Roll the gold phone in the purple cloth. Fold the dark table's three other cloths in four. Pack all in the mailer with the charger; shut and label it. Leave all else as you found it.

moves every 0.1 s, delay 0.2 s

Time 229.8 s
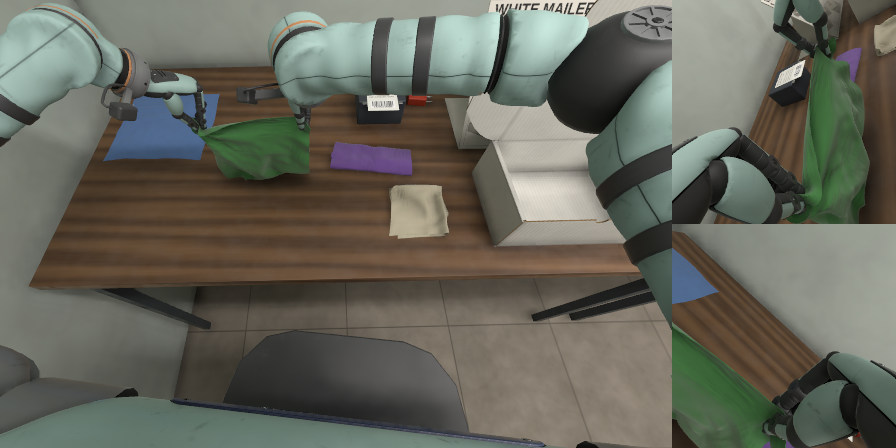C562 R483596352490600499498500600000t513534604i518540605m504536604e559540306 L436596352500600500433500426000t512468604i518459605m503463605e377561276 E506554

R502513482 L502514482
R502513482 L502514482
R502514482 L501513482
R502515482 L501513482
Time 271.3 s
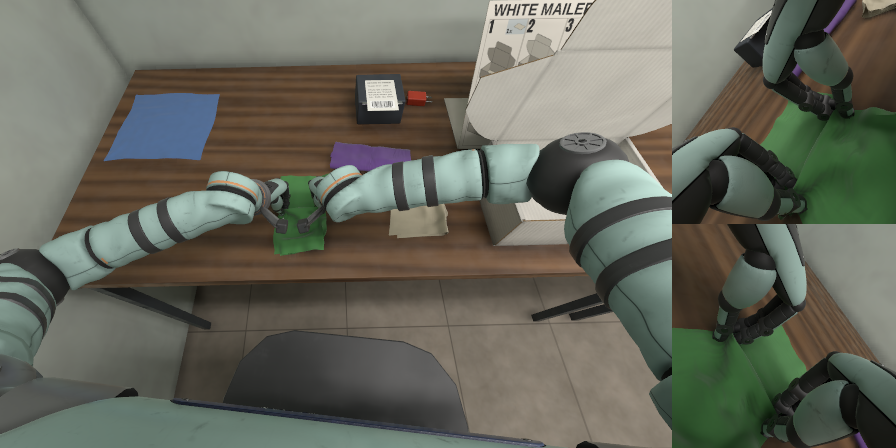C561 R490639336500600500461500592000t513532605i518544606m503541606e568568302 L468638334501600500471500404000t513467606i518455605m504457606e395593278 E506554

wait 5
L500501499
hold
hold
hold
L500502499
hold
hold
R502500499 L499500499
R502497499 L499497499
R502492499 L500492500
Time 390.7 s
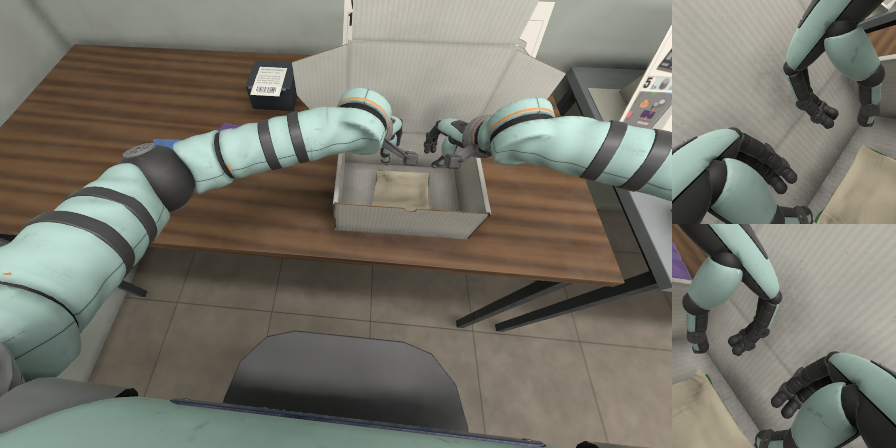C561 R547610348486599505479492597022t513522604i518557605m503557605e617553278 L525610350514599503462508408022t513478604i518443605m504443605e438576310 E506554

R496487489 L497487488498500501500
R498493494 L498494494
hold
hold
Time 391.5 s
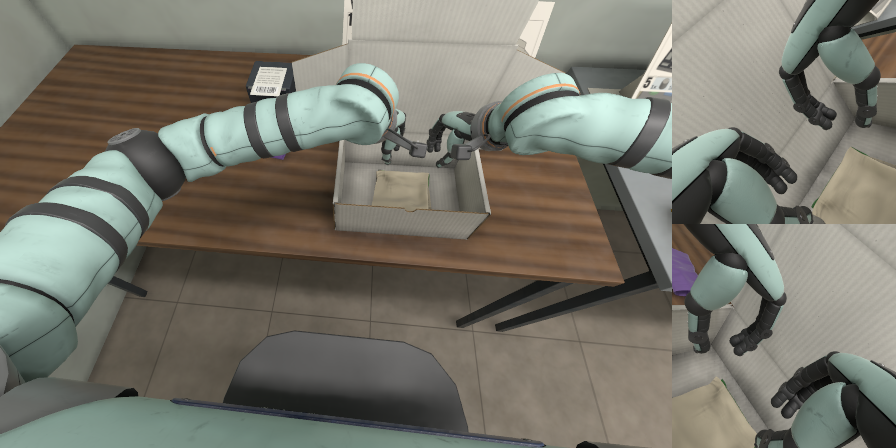C561 R543603342487599501479496598024t513521605i518558605m503558605e616550279 L522603344512599499462503408025t513479604i518442605m504442605e434574311 E506554

R460499502499500499500 L461499502499499500500
R459499503 L459499502
R460498502 L460498503499500500500
R460498502500499500500 L461498503
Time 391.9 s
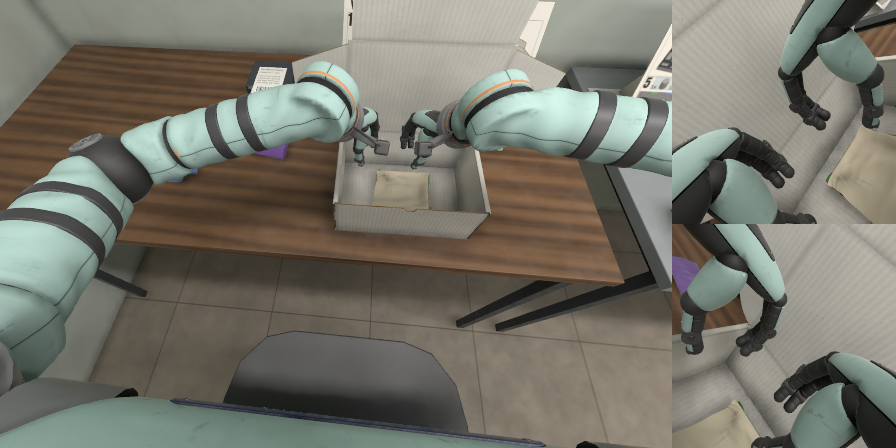C561 R529603343488599499479498598036t513515604i518564605m503564605e605552290 L508603345512599498462502407036t513485604i518437605m504436605e420574307 E506554

R460499503499499500500e467501520 L461498503499500501500
R461499504 L461499503
R461498504 L462499504499499500500
R460498504500500500500 L462499504499499500500
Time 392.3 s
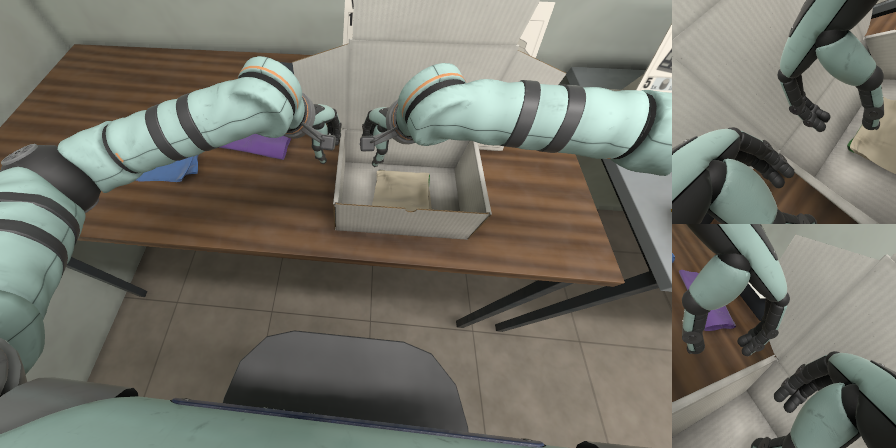C561 R509603345488599498478500598036t513515604i518564605m503564605e590553299 L488603346511599496462501407036t513485604i518436605m504436605e405572301 E506554

R461499504 L462500504
R462500504500500500500 L463500504
R464503505500499500500 L464502504
R467504505 L467504504499499501500
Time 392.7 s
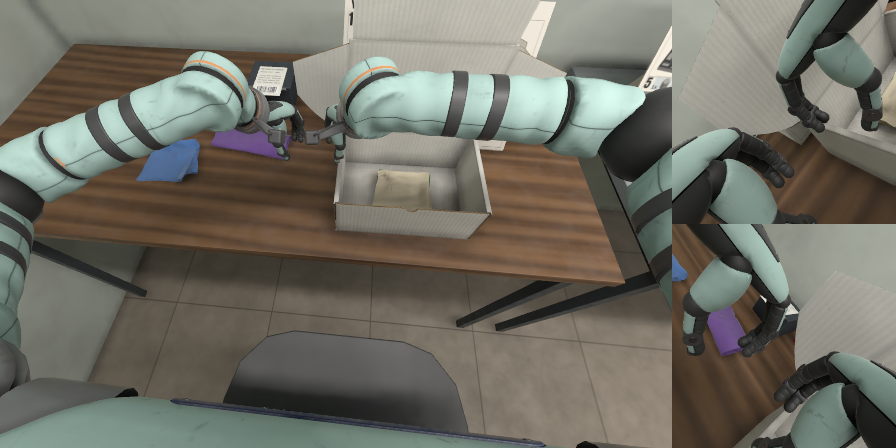C561 R494603347489599497478501598036t513515604i518564605m503564605e574554304 L474603348512599496463500407036t513485604i518436605m504436605e393569293 E506554

R476503503 L476504504
R486502502 L486502502
R494500500 L495500500
L500498499
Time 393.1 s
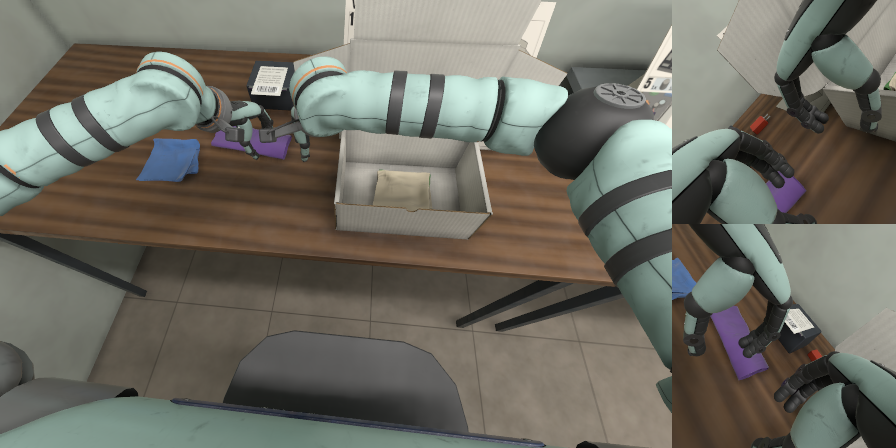C561 R481605349489599496478501597036t513515604i518564605m503564605e562556305 L461605350511599495464499407036t513485604i518436605m504436605e387567288 E506554

L501498499
hold
hold
hold
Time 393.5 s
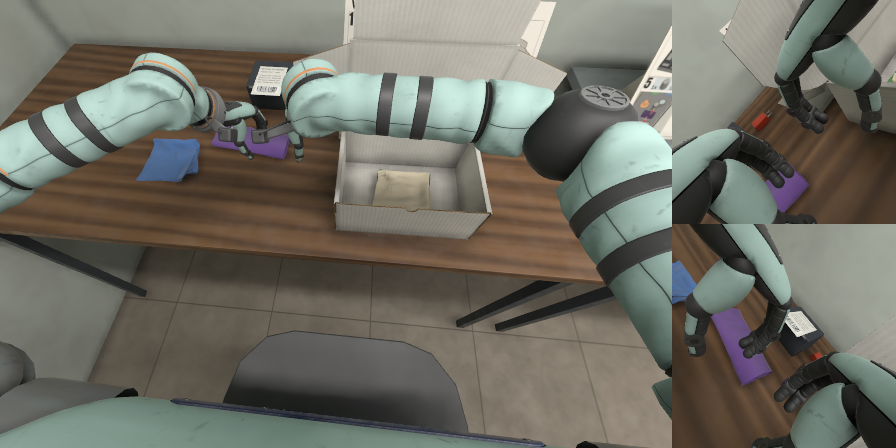C561 R480606349489599497478501597036t513515604i518564605m503564605e562556305 L460605351511599495464499407036t513485604i518436605m504436605e386567287 E506554

R502499499 L502498499
L503498499
R502498499
hold
hold
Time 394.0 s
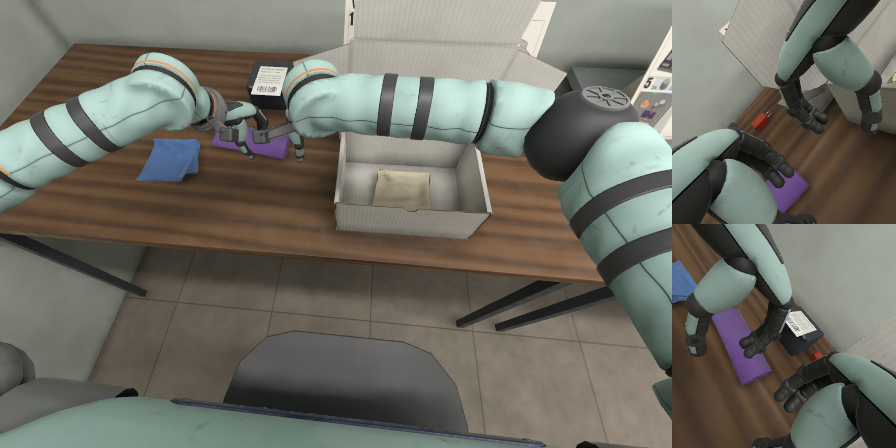C561 R480606349489599497478501597036t513515604i518564605m503564605e562556305 L460605351511599495464499407036t513485604i518436605m504436605e387567288 E506554

hold
B501503500
B503510500
B505521500
B508532500
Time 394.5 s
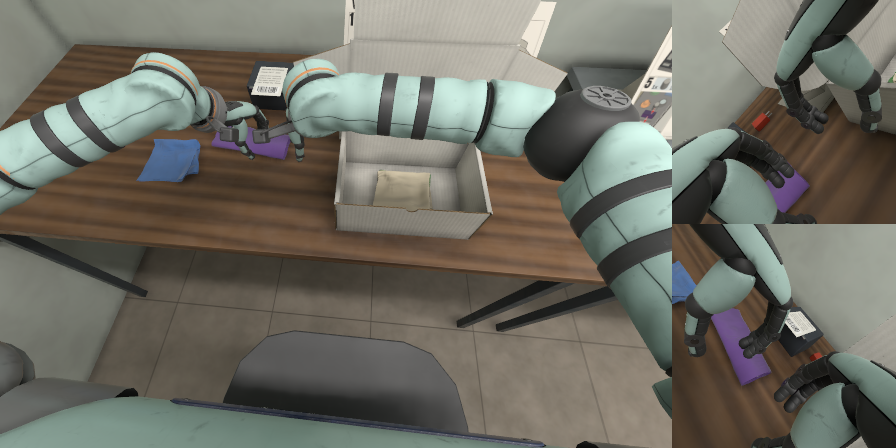C561 R480605349488599497478500597036t513515604i518564605m503564605e560556305 L460605351511599495464499407036t513485604i518436605m504436605e385567288 E506554

B511542500
B513550500
B514556500
B515560500
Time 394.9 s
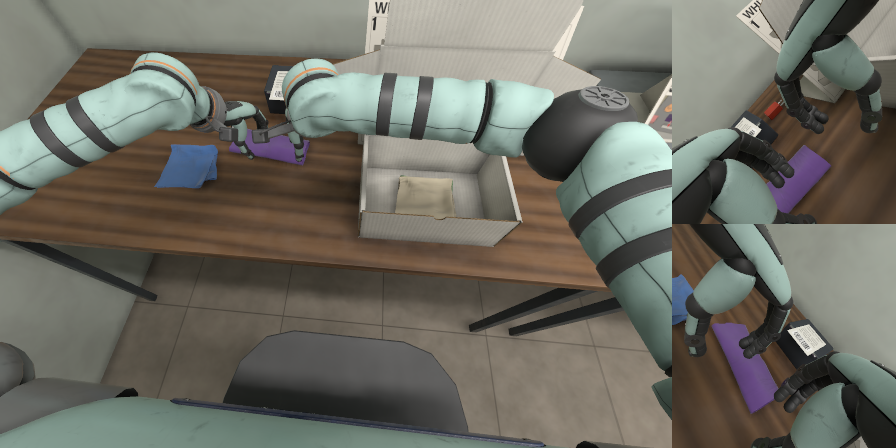C561 R480606349489599497478501597036t513515604i518564605m503564605e561556305 L460605351511599495464499407036t513485604i518436605m504436605e386567288 E506554

B516562500
B516562500
B516560500
B515555500
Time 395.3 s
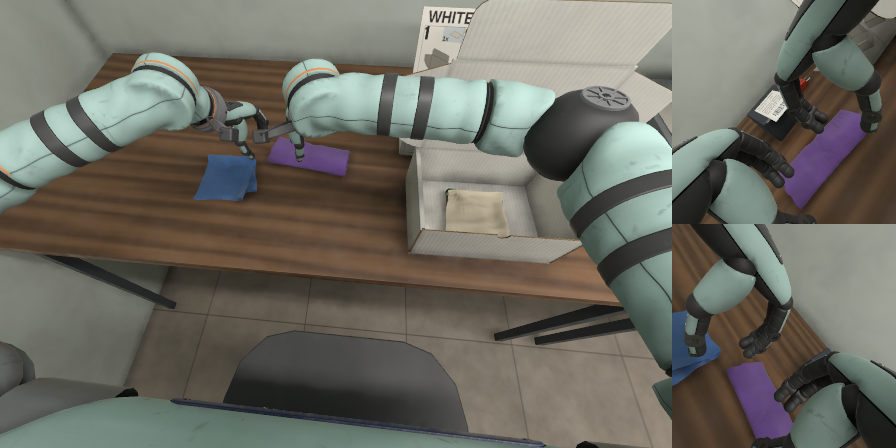C561 R480606349489599497478501597036t513515604i518564605m503564605e562556305 L460605351511599495464499407036t513485604i518436605m504436605e387567288 E506554

B513549500
R504498498 B510541500
B508532500
B505522500
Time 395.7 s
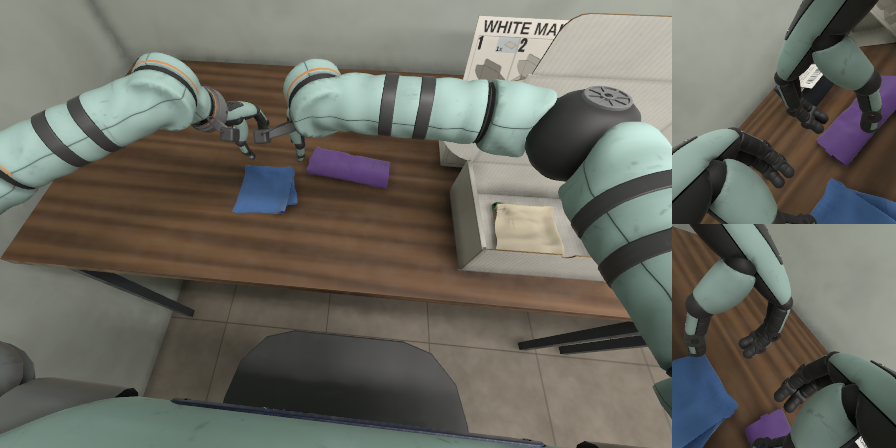C562 R481606349489599497478501597036t513515604i518564605m503564605e564556304 L461606350511599495464499407036t513485604i518436605m504436605e388567287 E506554

B503511500
hold
hold
hold
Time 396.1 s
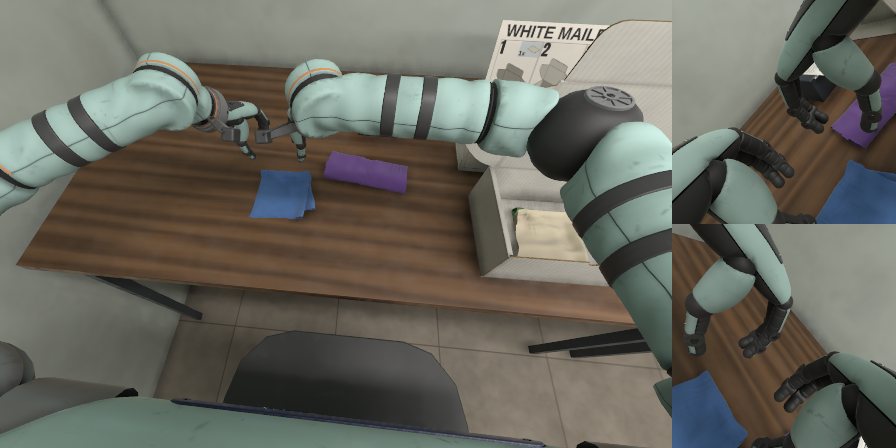C562 R481606349489599497478501597036t513515604i518564605m503564605e564556305 L461605350511599495464499407036t513485604i518436605m504436605e388567288 E506554

hold
hold
hold
hold
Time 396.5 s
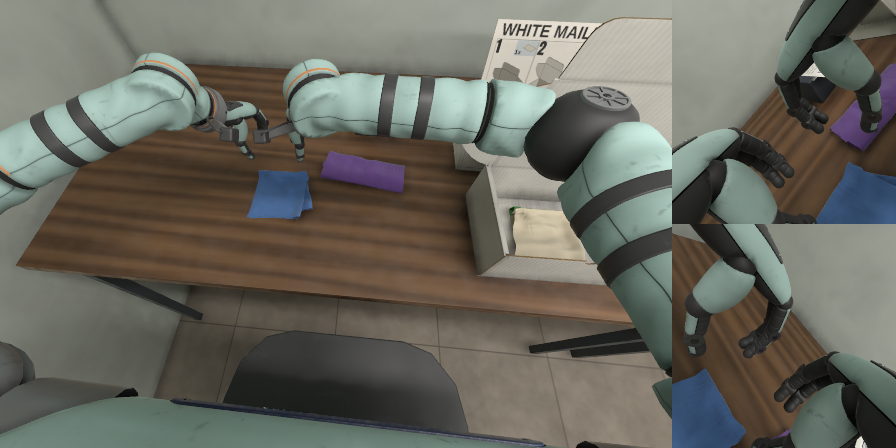C561 R480606349489599497478501597036t513515604i518564605m503564605e562556305 L460605351511599495464499407036t513485604i518436605m504436605e387567288 E506554

hold
hold
R500503501 L500503501
R499509504 L498509504
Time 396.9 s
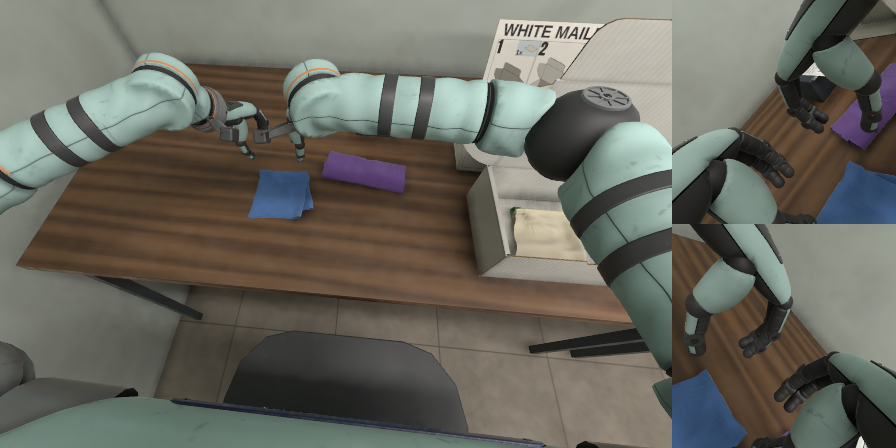C561 R480606349489599497478501597036t513515604i518564605m503564605e562556305 L460605351511599495464499407036t513485604i518436605m504436605e386567288 E506554

R498517509500499500500 L498518508500499500500
R497525512 L497525512
R497529514501499501500 L497529514501499500500
R497530514 L497530514
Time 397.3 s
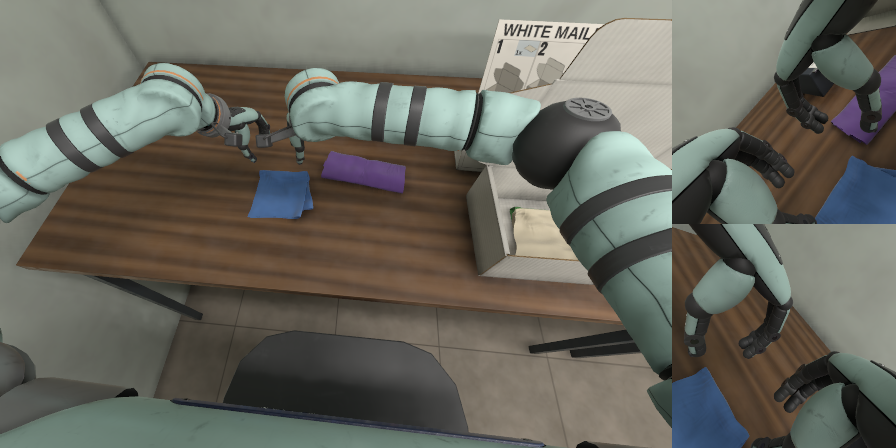C561 R479614353489599496477501597036t513515604i518564605m503564605e559561304 L459614355511599494464499407036t513485604i518436605m504436605e389571288 E506554

R498530513502499501500 L497530512502499500500
R498527511 L497528511503499500500
R498520508502500501500 L498520508
R500512505 L499511504502500500500
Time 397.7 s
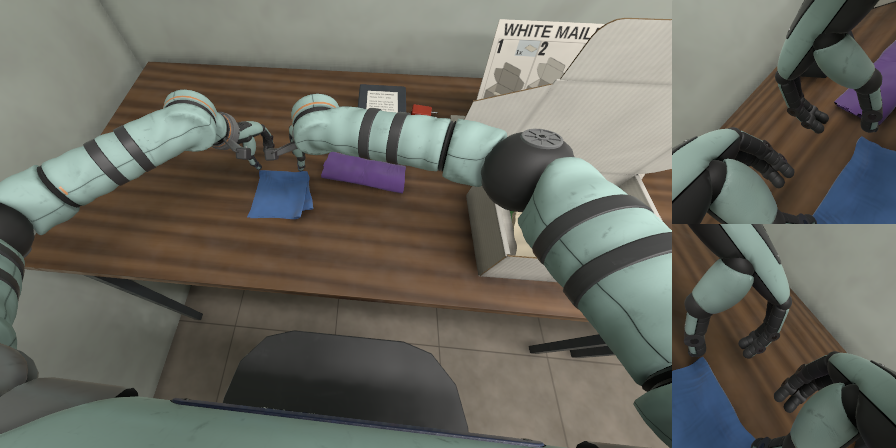C562 R477627360488599497475500597036t513515604i518564605m503564605e553568301 L457627361511599497466501406036t513485604i518436605m504436605e392579287 E506554

R501505501502500500500 L500505501
hold
hold
hold
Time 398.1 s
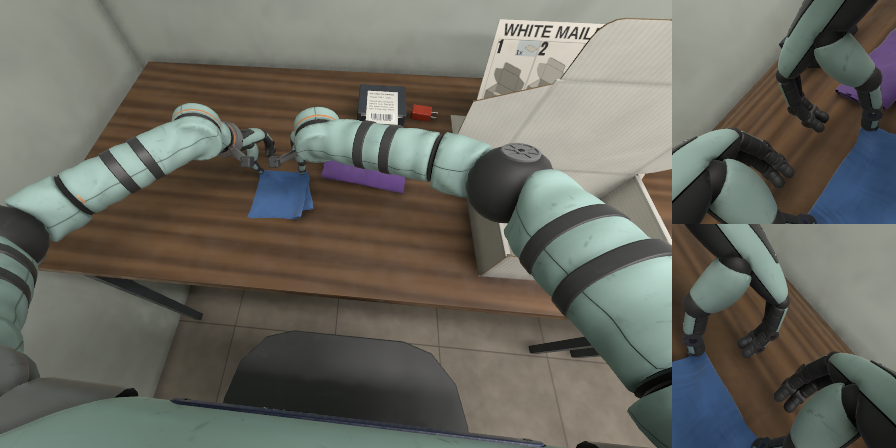C561 R477631361488599500475497597036t513515604i518564605m503564605e551571301 L457631362512599498465502406036t513485604i518436605m504436605e393581287 E506554

R501500498 L502500498500500499500
R502503496500501500500 L503503496
R502505495 L503504495
R503506495 L503503496500501500500
R502507496 L503503497
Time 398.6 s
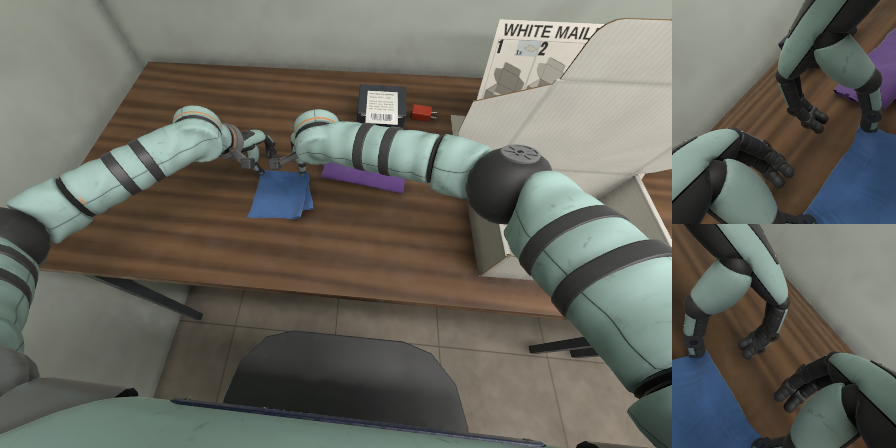C561 R477633361488599500476497597036t513515604i518564605m503564605e551572300 L457633361512599498466503406036t513485604i518436605m504436605e394582286 E506554

R501507498500501500500 L502503498
R501508498 L501504498
R501508498 L501505499
R501508499 L500505499
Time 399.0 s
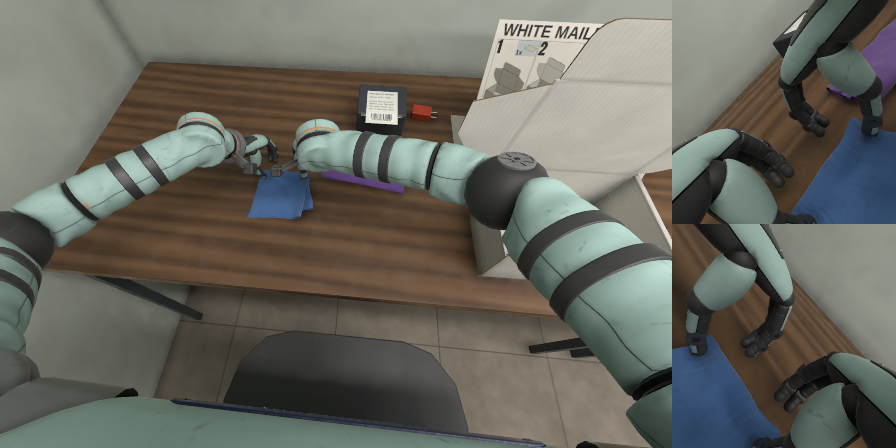C561 R478637360488599500477498597036t513515604i518564605m503564605e550574299 L458635361513599498465503406036t513485604i518436605m504436605e394583286 E506554

R501506499 L500504499
hold
R501502499 L501500499
L501500500
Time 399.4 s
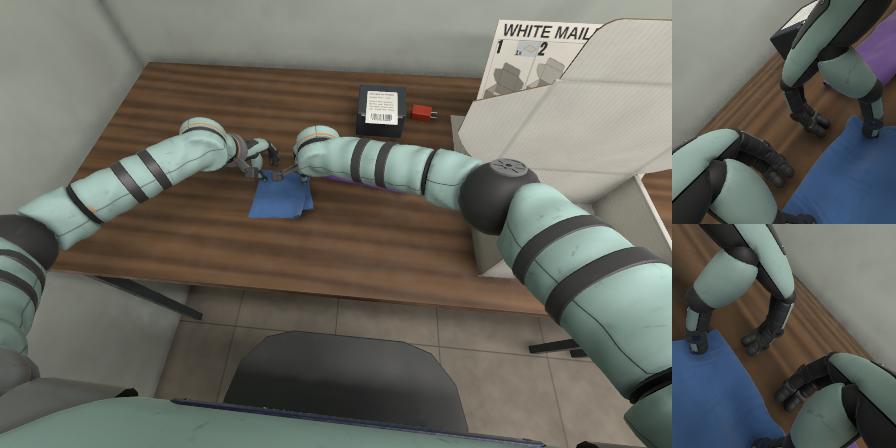C561 R478639360488599499477498597035t513516604i518564605m503564605e549575299 L458637361512599498465503406036t513485604i518436605m504436605e395585286 E506554

L501500500
hold
R501501498 L501500499
Rt499499500
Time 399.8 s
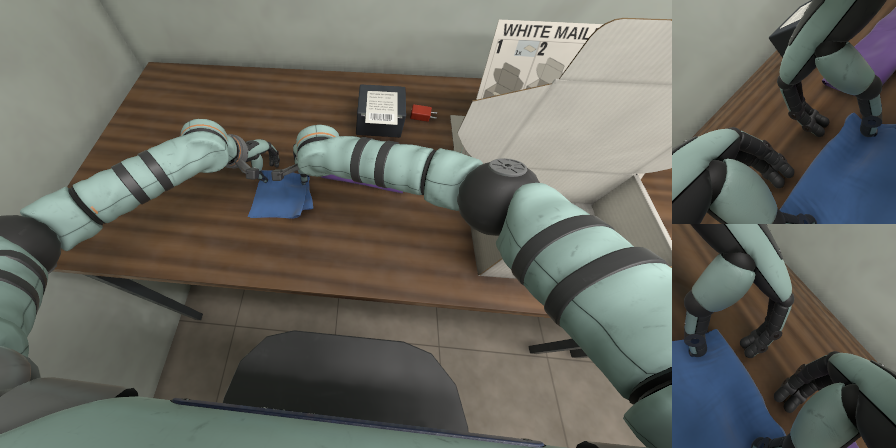C561 R478639360488599499477498597036t513515604i518564605m503564605e549575299 L458638361513599498465503406036t513485604i518436605m504436605e395585286 E506554

Rt499498501 L501500499
L501500499
R501502499
L501500500
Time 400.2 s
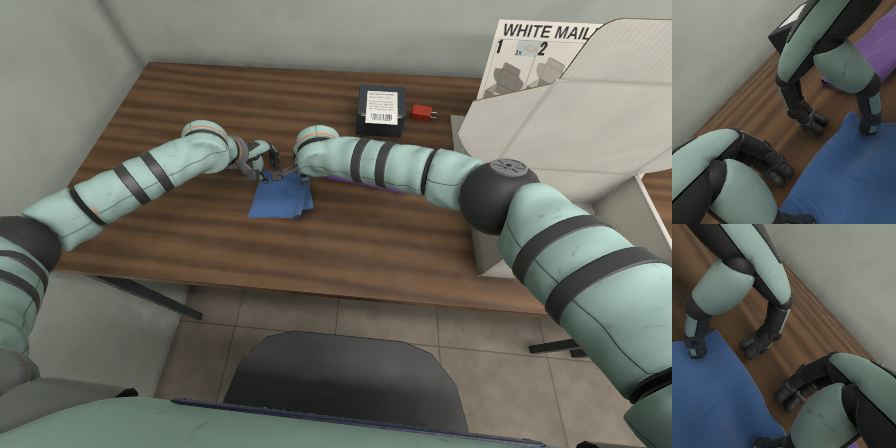C561 R478639360488599499477498597035t513516604i518564605m503564605e549575299 L458638361513599498465503406036t512485604i518436605m504436605e395585286 E506554

hold
Rt499497500
hold
L500500499
Rt500504500i500495500m500496500 Lt500495500i500505500m500505500
R502502497 L500500498
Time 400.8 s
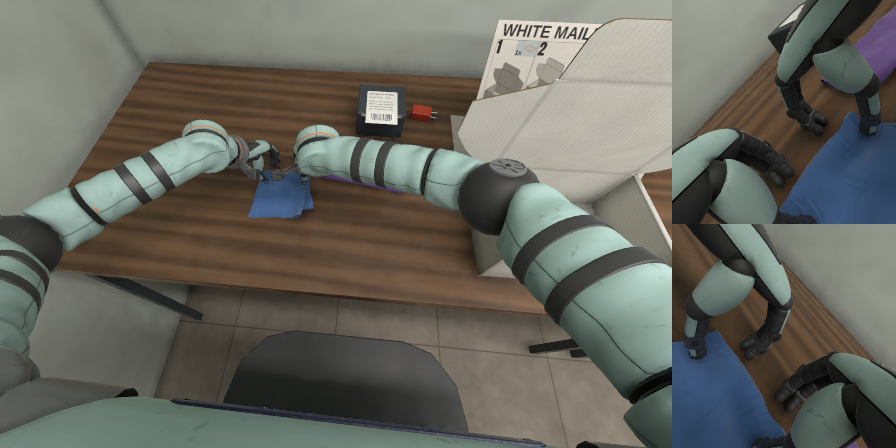C561 R478639360488599499477498597035t513516604i518564605m503564605e549575299 L458638361512599498465502407036t512485604i518436605m504436605e395585286 E506554

R502502496m500496500 L500500497t500495500
R502502497t500504500i500495500m500496500 L500500497t500496500i500505500m500505500
R502501497t500503500i500495500m500496500 L500501497t500496500i500505500m500505500
R502501497t500503500m500496500 L499501497t500496500i500505500m500505500
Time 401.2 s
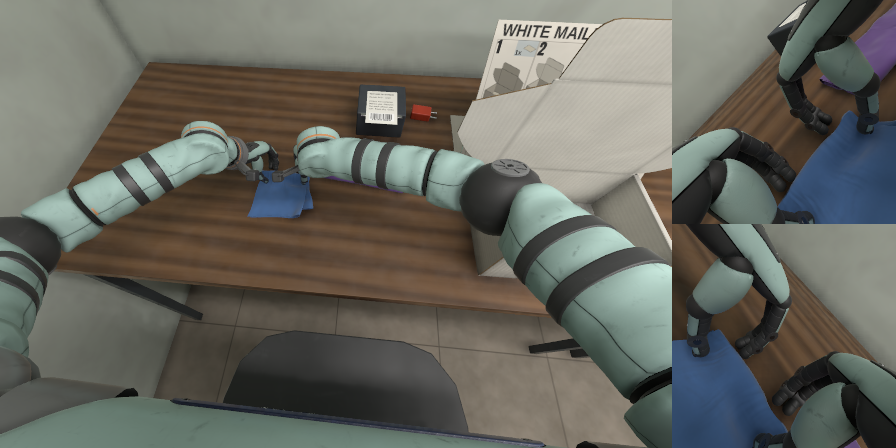C561 R478639359488599499477498597026t513520604i518558605m503559605e550575299 L458638360512599498465502406027t512481604i518442605m504441605e394585286 E506554

R501502497t499503500i500495500m500496500 L499500497i500505500m500505500
R501501497t499503500i500495500m500496500 L500501497t500496500i500505500m500505500
R502501497i500495500m500496500 L500501497t500496500i500505500m500505500
R502502497t500502500i500495500m500496500 L499501497i500505500m500505500
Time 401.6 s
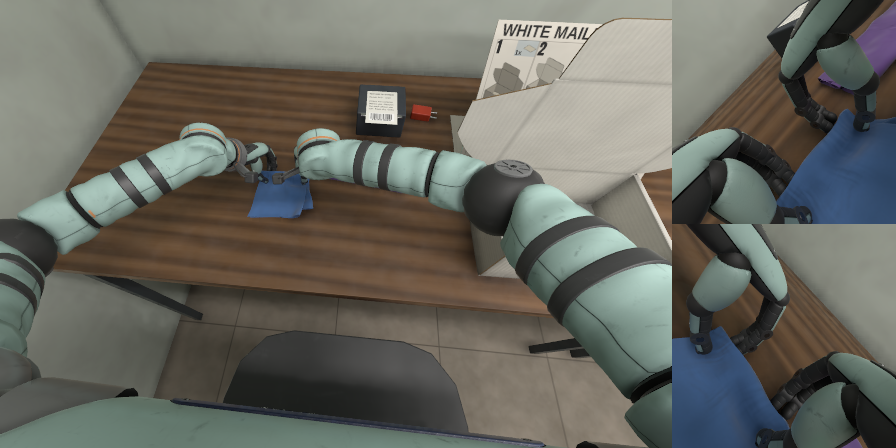C561 R478639358488599499477498597017t513524604i518553605m503554605e551576299 L458639359513599498465503406017t512477604i518448605m504448605e394585285 E506554

R502502497t500502500i500495500m500495500 L499502497t501496500i500505500m500505500
R501501496t499502501i500495500m500495500 L499502497i500505500m500505500
R501501496i500494500m500495500 L499502497t500497501i500506500m500505500
R502502497t499502501i500494500m500495500 L500502497t500497501i500506500m500505500
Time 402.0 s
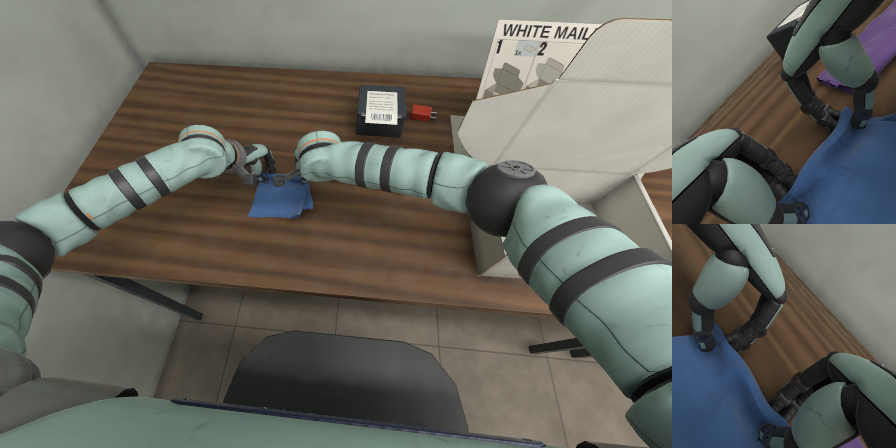C561 R478639357488599500477497597008t513528604i518548606m503549605e552576299 L457639358513599498465503406007t512473604i518453606m504453605e393585284 E506554

R502502497t500503501i500493499m500495500 L500501497t500496500i500507498m500506499
Rt500503501i500492498m500494500 Lt500495500i499507498m500506499
Rt500504500m500494499 Lt500494500i499504499m500506499
Rt500501500i499497499 Lt501491497i499507497m500504498
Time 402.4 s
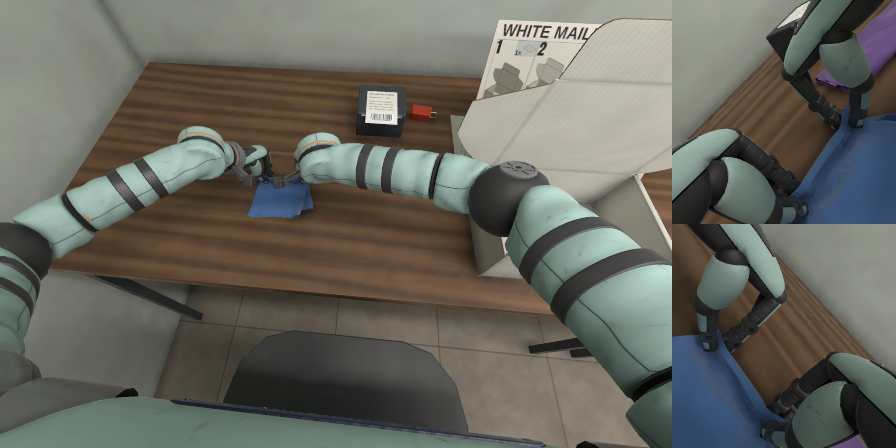C561 R478639356488599500477497597002t513530605i519543606m503546607e553576299 L457638358513599498465503406001t513471605i518458605m503457606e393585284 E506554

Rt501516494i498488495m501493496 L499503499t503476490i498517492m501509495
Rt503528487i497480490m501489494 Lt505465481i496524486m501514492
R502502499t505537479i496474485m501486492 Lt505462478i496525484m501515491
Ri495475485 Lt505463479
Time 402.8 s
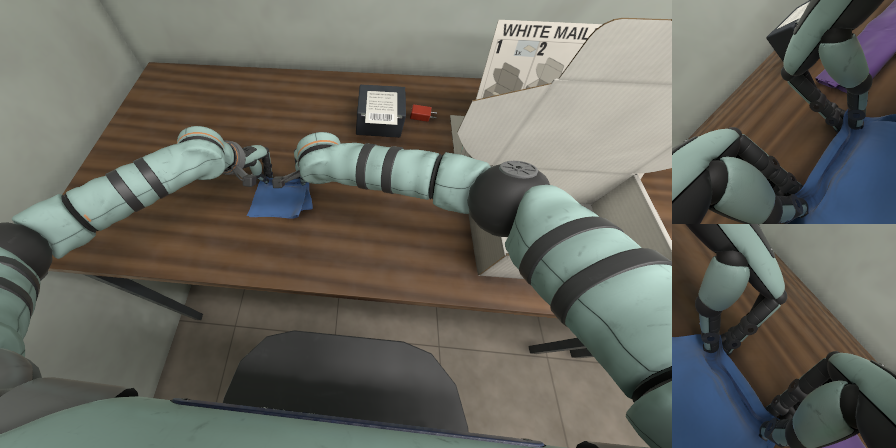C561 R478639356488599500477497597000t513531605i519542606m502544606e553576299 L457638358513599498465503406000t513470605i518459605m504459606e393585284 E506554

Ri496474485 Li495525485
Rm500486492
Lm501513492
hold
hold
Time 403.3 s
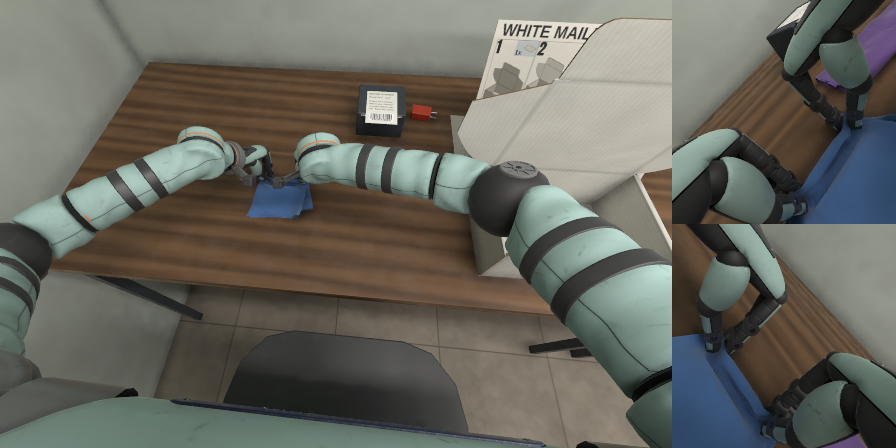C561 R478639356488599500477497597000t513532605i518543606m505544606e553576299 L457638358513599498465503406000t513469605i519459605m504460606e393585284 E506554

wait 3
R502500499 L499500498
R502497499499500500500 L499497498499500501500
R502491498498500500500 L499492497
R502486497 L500487496499500502500
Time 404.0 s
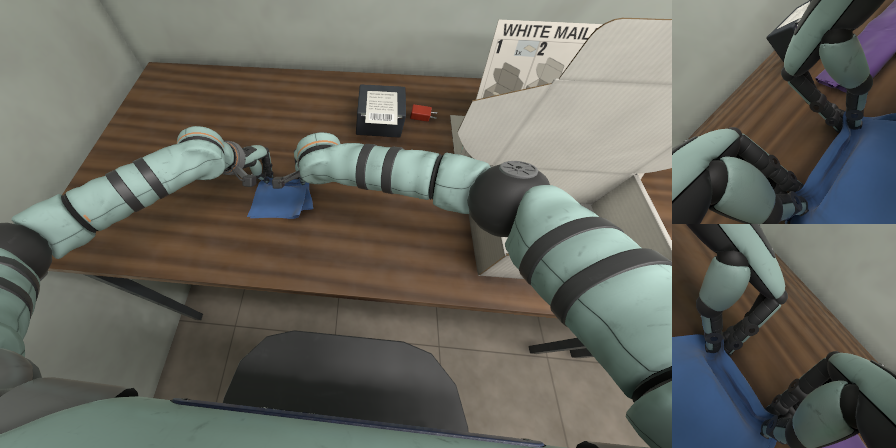C561 R478639356488599499477498597000t513532605i518543606m504544606e553576299 L457638357513599498465502406000t514469605i519459605m504461605e392585284 E506554

R502483495499500500500 L500484495498501502500t504464479
R502483494 L499483494i495525485
R502483494 L499484493
R502484493 L500484493
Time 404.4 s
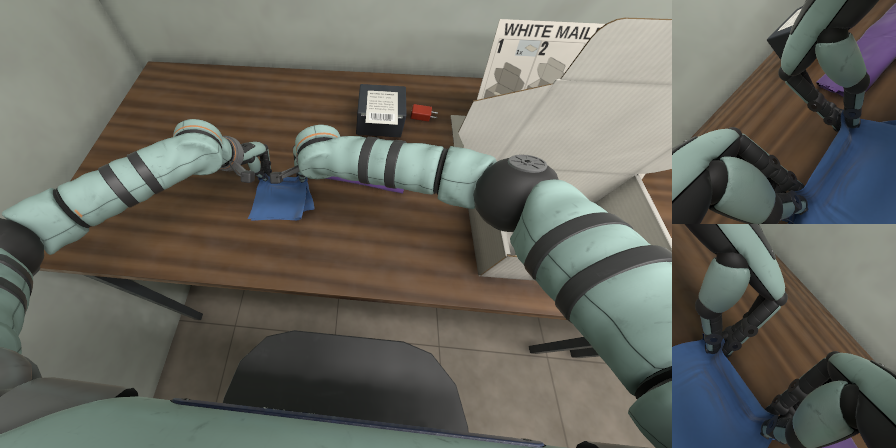C562 R478633354488599497477500597000t513532605i518542606m504544606e555573300 L457633355511599495464500407000t514469605i519459605m504462605e391581284 E506554

R502484492 L500484493
R503484491 L500484492
R503484490500501499500 L500484491
R503484490 L500484491
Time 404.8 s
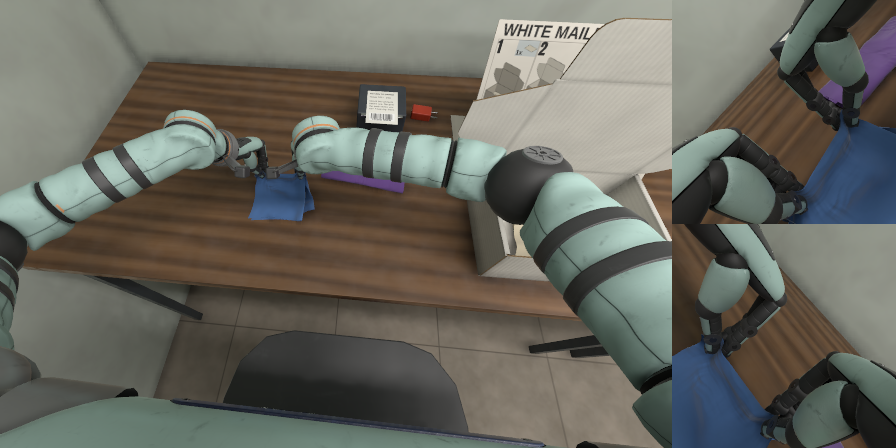C561 R478627351488599497477500597000t513532605i518543606m504544606e558571301 L457627352511599495464500407000t513469605i519459605m504462605e388578283 E506554

R503484491 L500484491
R502485491e505491503 L500485491500501500500
R502485491e504490503 L500484492
R503484492 L500484492
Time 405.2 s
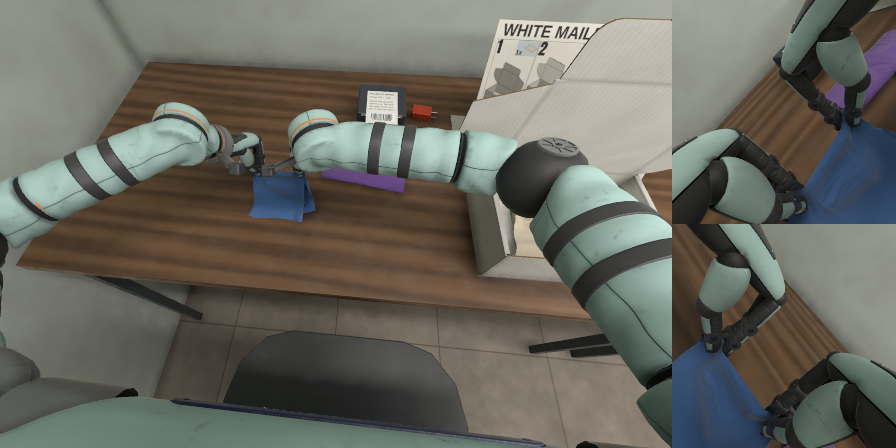C561 R479621348488599498478500597000t513532605i518543606m504544606e560568302 L457621349511599495464500407000t513469605i519459605m504462605e386575283 E506554

R504483492500501500500 L500484492
R504484492 L501484493500501501500
R504484493 L502484493
R505483493 L502484493
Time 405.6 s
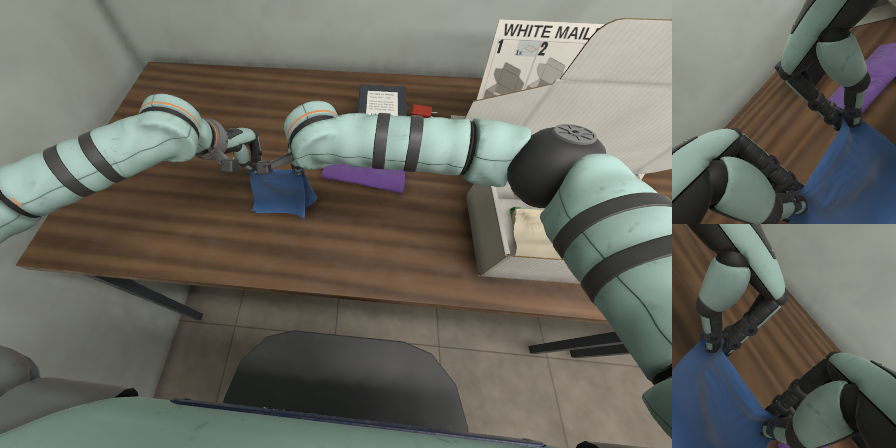C561 R479615344488599498478500598000t513532605i518543606m504544606e562565303 L458615346512599495463500407000t513468605i519459605m504462605e384571282 E506554

R505484492 L502484493
R505485493500501500500 L502485494500501500500
R505488495 L502488496
R504492497 L501492497
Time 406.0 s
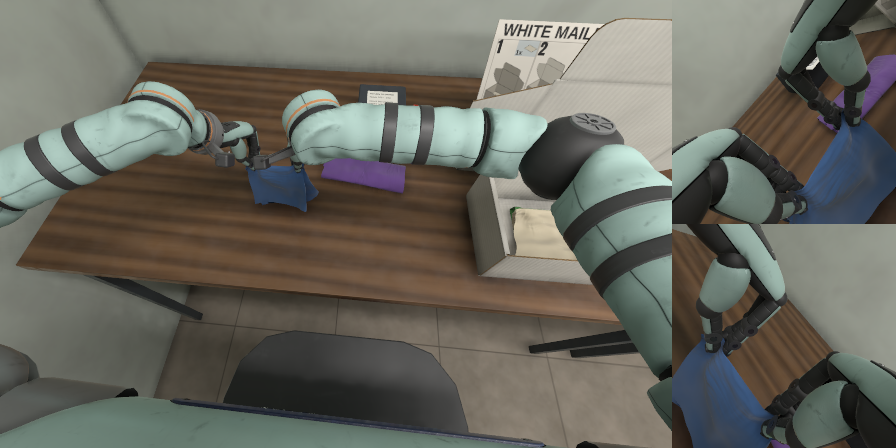C561 R480609341488599498479500598000t513532605i518543606m504544606e565562304 L459609343511599495462500407000t513468605i519459605m504462605e383567283 E506554

R503495498
hold
hold
R502498499
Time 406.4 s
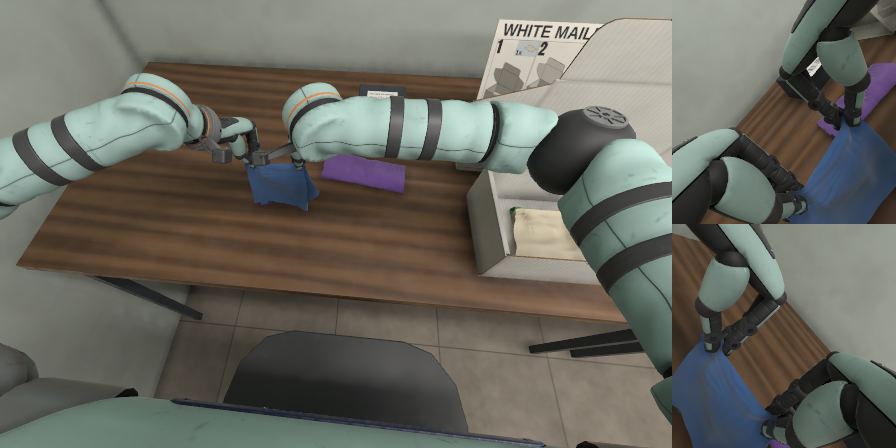C561 R481606341488599498479500598000t513532605i518543606m504544606e565561304 L459606342511599495462500407000t513468605i519459605m504462605e383567283 E506554

hold
hold
hold
hold
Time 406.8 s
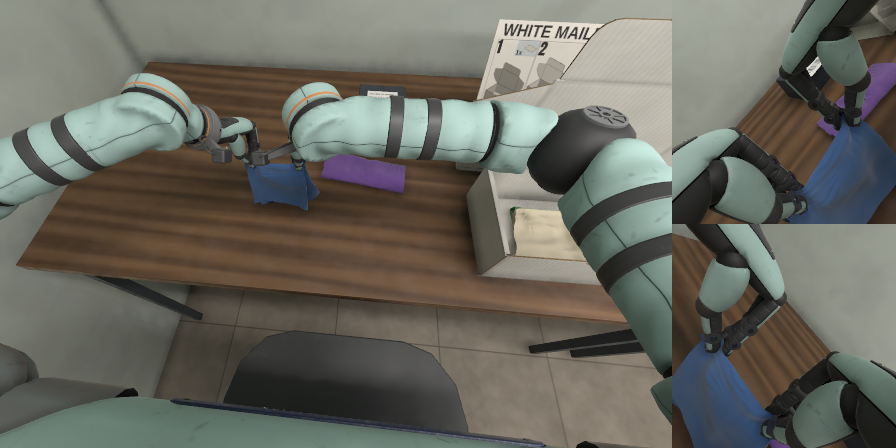C561 R481606340488599498479500598000t513532605i518543606m504544606e565561304 L459606342511599495462500407000t513468605i519459605m504462605e383566283 E506554

hold
R505496499 L503495499
R509493498 L507492498
R515488497 L513489497
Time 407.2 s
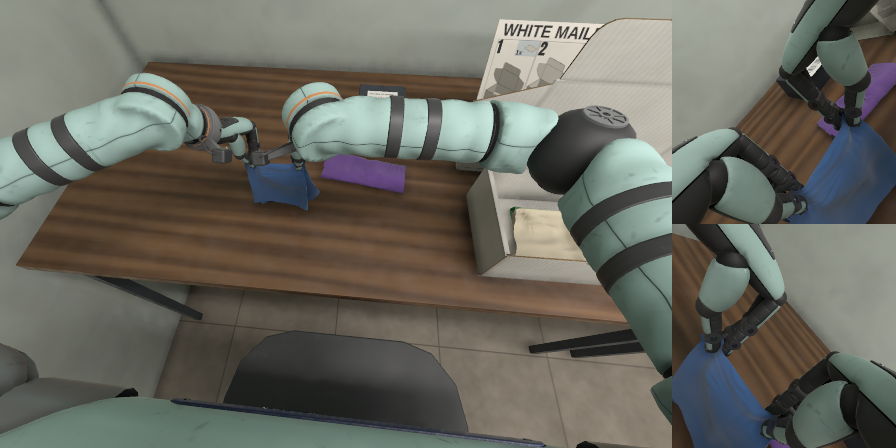C561 R481606340488599498479500598000t513532605i518542606m504544606e566560304 L460606342511599495462500407000t513468605i519459605m504462605e383566284 E506554

R520485497 L518486497
R524483497 L522484497
R525483497 L523483497
R526483496 L524483496
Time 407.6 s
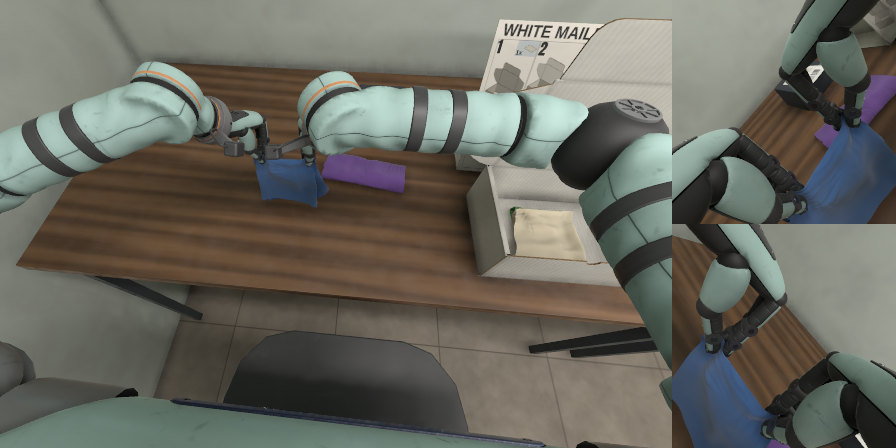C561 R489601340488599498479500598000t513532605i518542606m504544606e573557303 L467601341511599495462499407000t513468605i519459605m504462605e387566289 E506554

R526484496 L524484496
R526485497 L524484497
R526485497 L525485497501500501500
R526486497 L526486497
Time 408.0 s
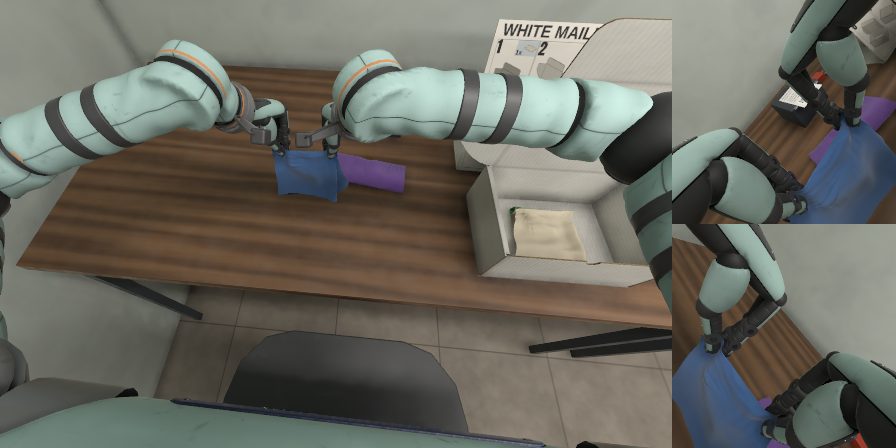C561 R499595339488599498479499598000t513532605i518542606m504544606e583554301 L478595340511599495462499407000t513468605i519459605m504462605e394564297 E506554

R526487497 L525487497
R527487497 L525487497
R527488497 L525488497
R526489498 L526489498
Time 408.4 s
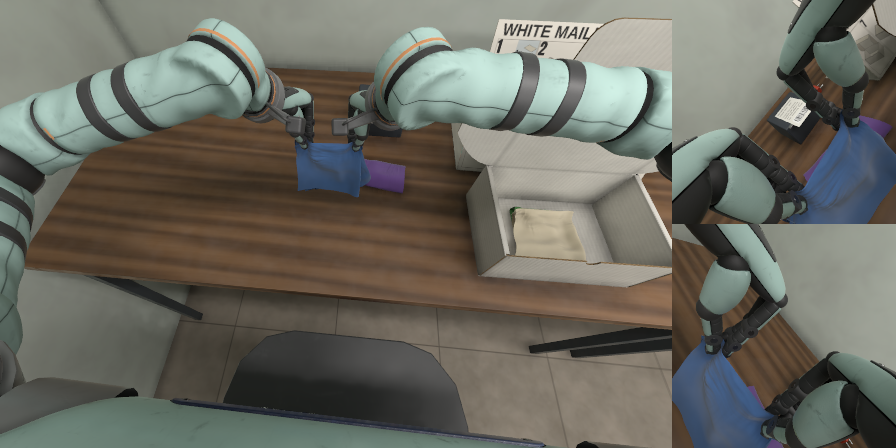C561 R510589338488599498479500598000t513532605i518542606m504544606e593550298 L489590340510599495462500407000t513468605i519459605m504462605e404561304 E506554

R526489498 L526489498
R527489497 L526489498
R527489497 L526490497
R527490498 L526490497
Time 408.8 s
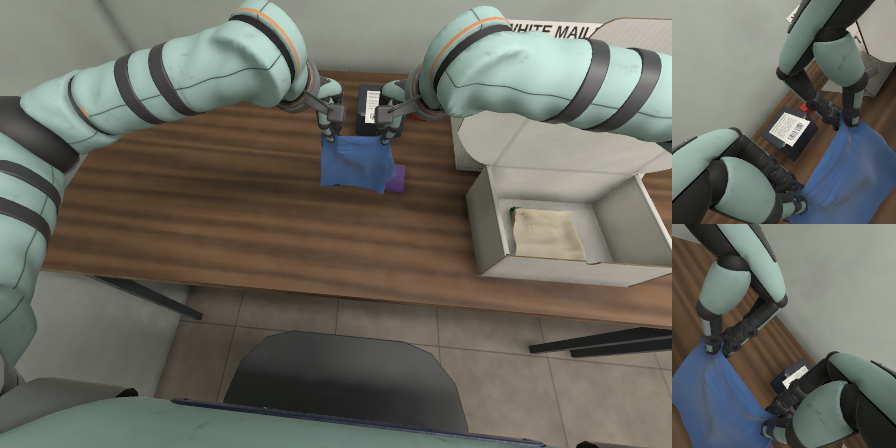C561 R521585337488599498479500598000t513532605i518542606m504544606e603547292 L500586339510599495462500407000t513469605i518459605m504462605e414559310 E506554

R527491498 L526490498e526498508
R527491498 L526491498
R527492498 L526492498
R526492499 L526492498
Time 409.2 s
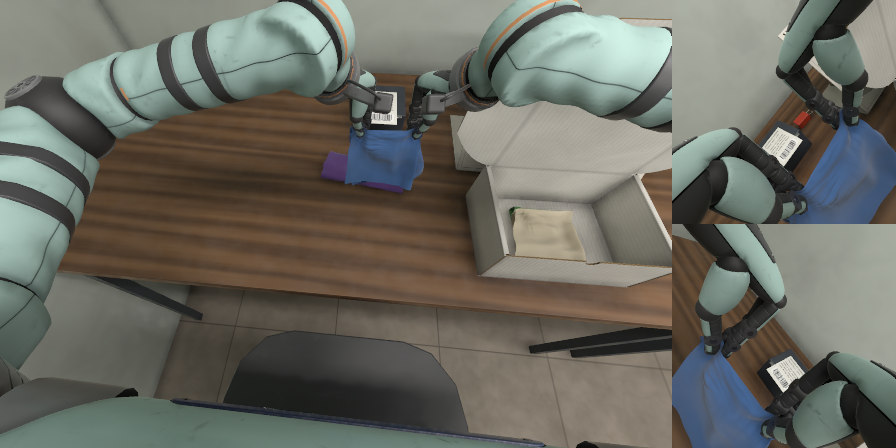C561 R533582337488599498479500598000t513532605i518542606m504544606e612545284 L512582339510599495462499407000t513468605i518459605m504462605e426556314 E506554

R524493499 L524493498
R518495499500500499500 L517495499
R511497499 L510496499
R504497499
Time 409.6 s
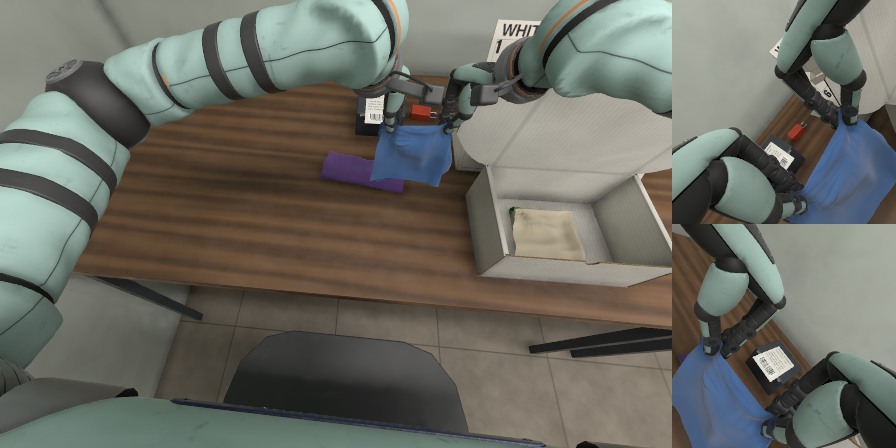C561 R543580337488599498479500598000t513532605i518542606m504544606e618543278 L522580338510599495462499407000t513469605i518459605m504462605e436554316 E506554

L499498499
R499498499
hold
hold
